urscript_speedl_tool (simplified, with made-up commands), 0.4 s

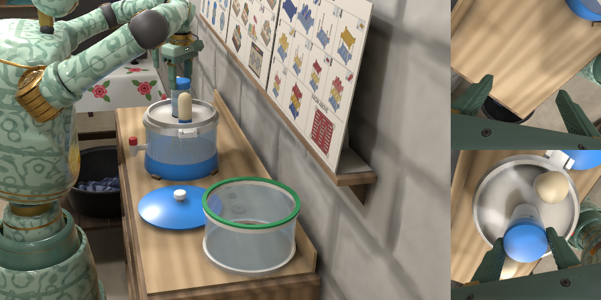R -122 570 1626, -1 100 1, -59 1 -81, 57. L -185 599 1923, 0 100 0, -74 0 -67, 90. Base. Camera 848, 1 44 90, 100 -2 0

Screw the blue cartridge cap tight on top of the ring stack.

right: speedl(in_tool([-0.002, -0.002, 0.003, 0.00, -0.01, 1.93]), a=5)
right: rq_move(130)
left: speedl(in_tool([0.000, 0.000, 0.000, 0.00, 0.00, 0.00]), a=5)
left: rq_move(47)
set_base([0.000, 0.000, 0.000])
